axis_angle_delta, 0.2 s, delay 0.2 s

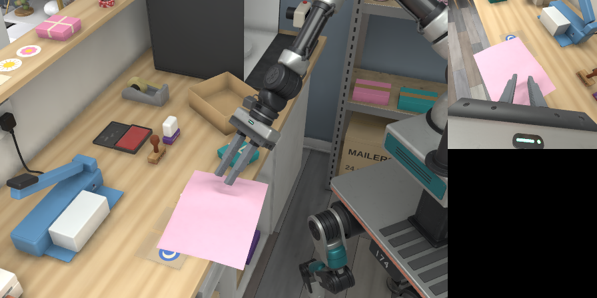R 169 575 927, -17 65 -74, 97 25 -1, 30. Camera -665 906 1772, 71 -28 -65, -39 -92 -2

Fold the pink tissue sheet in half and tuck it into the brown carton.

position: -2.2 1.3 0.4; rotation: -0.20 0.05 -0.98 20.2; gripper: 3.8
